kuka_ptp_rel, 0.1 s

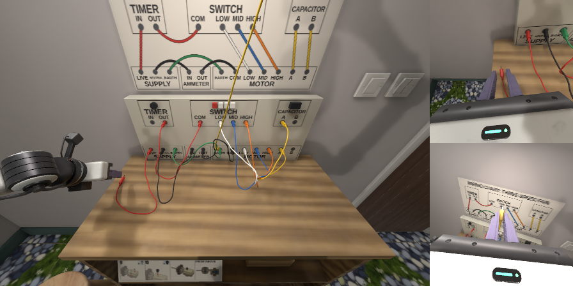R joints 153 31 -81 89 -89 83 -128, 446 -79 1502, 92 25 -32, 26 -97 0, 12. L joints 96 81 -104 125 -130 61 -115, 513 378 928, 64 10 -76, 16 -99 1, 27. Torso joints 337. Base. Head 1 35. Camera 158 2 1323, 82 1 -57, 2 -100 0

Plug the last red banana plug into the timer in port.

R: PTP_REL {A1 0.03, A2 -0.07, A3 0.01, A4 -0.02, A5 0.00, A6 0.02, A7 0.03}
R: GRIP(0.0)
L: PTP_REL {A1 -0.01, A2 0.06, A3 -0.01, A4 0.01, A5 0.00, A6 -0.05, A7 -0.03}
